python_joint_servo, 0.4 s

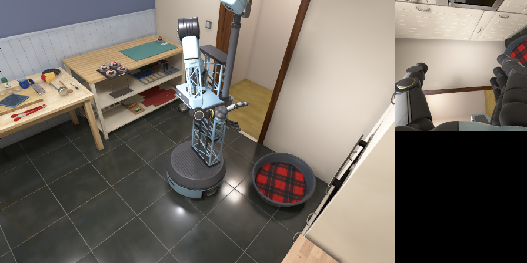R joints -40 28 20 133 75 78 22, 58 496 1200, -91 39 -14, 13 -6 -99, 150, tips 0 -88 176, 30 86 178, 0 86 178, -30 85 178. Torso joints 589. Base. Camera 960 1302 2085, -44 -61 -66, -84 55 5
arm.servo_j([-0.697, 0.486, 0.341, 2.325, 1.305, 1.354, 0.390])
arm.gripper.move(0.150)
arm.move_thumb(0.000, -0.088, 0.176)
arm.move_index(0.030, 0.086, 0.178)
arm.move_middle(0.000, 0.086, 0.178)
arm.move_ring(-0.030, 0.085, 0.178)
torso.move(0.589)
base.move(0.000, 0.000, 0.000)

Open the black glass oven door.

arm.servo_j([-0.694, 0.487, 0.339, 2.325, 1.303, 1.356, 0.387])
arm.move_thumb(0.000, -0.087, 0.176)
arm.move_middle(0.000, 0.085, 0.178)
base.move(0.000, 0.000, 0.134)
